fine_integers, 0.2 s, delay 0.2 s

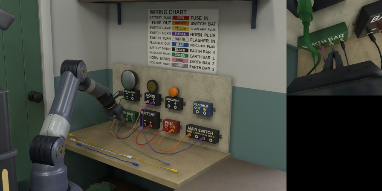R 698 211 849, 64 0 -77, -1 -100 0, 10. Base. Camera -749 -1180 1432, 74 63 -22, 65 -76 0
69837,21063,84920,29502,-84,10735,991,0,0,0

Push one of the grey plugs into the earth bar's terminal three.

71156,21189,85020,29507,-83,10727,0,1,1,0
